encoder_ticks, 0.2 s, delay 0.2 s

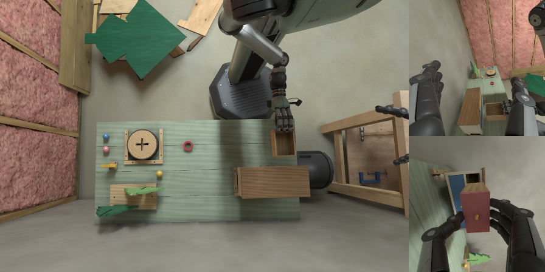R joints -26 1 -45 88 61 27 9, 394 -90 155, 98 -22 2, -2 1 100, 43, tips 0 -31 144, 23 30 146, 0 30 146, -23 30 146. L joints 45 42 -24 105 -65 39 127, 497 55 558, -13 -99 -7, -94 14 -32, 126, tips 0 76 145, 23 -74 147, 0 -74 147, -23 -74 147. Torso joints 936. Base. Camera 441 -456 1190, -10 3 -99, 25 97 0
1756,2057,1532,3048,2738,2358,2149,43,0,-31,144,23,30,146,0,30,146,-23,30,146,2557,2528,1772,3239,1313,2492,3490,126,0,76,145,23,-74,147,0,-74,147,-23,-74,147,936,0,0,2048

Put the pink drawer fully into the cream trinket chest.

1792,2106,1525,3047,2673,2331,2161,28,0,-6,136,23,15,143,0,15,143,-23,15,143,2556,2529,1773,3239,1313,2492,3489,126,0,76,145,23,-74,147,0,-74,147,-23,-74,147,936,0,0,2048
